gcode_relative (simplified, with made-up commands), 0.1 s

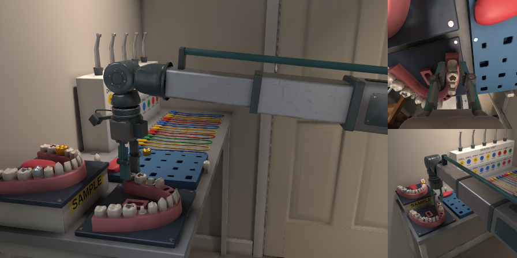R 833 6 916, 0 1 -100, -19 -98 -1, 29. Base. Camera 538 674 1241, 19 -94 -30, -98 -20 -1

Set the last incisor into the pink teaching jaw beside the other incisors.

G91 G1 X8.4 Y-3.5 Z8.0 A-0.2 B-0.3 C1.6 S21.6
